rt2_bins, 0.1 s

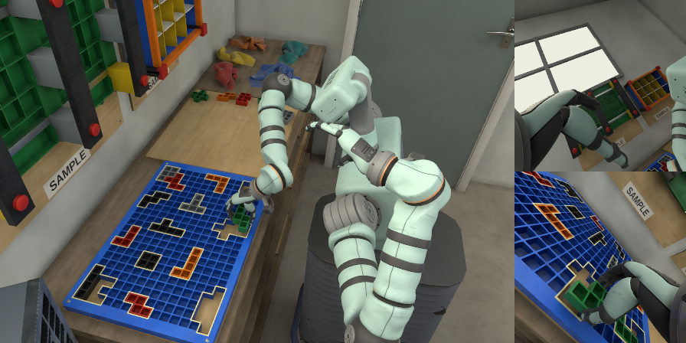R 416 135 69, 0 -2 -100, 100 -1 0, 45, tips 13 9 105, 18 66 105, 3 67 105. L 196 266 474, 65 -49 -58, -63 7 -77, 81, tips 13 10 103, 18 -89 104, 3 -90 105. Base. Camera 166 924 954, 19 -74 -65, -96 -26 2

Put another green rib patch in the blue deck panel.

0 128 128 126 128 128 128 159 128 128 128 128 128 128 128 128 128 128 128 128 128 128 128 0 128 128 128 128 128 128 128 128 128 128 128 128
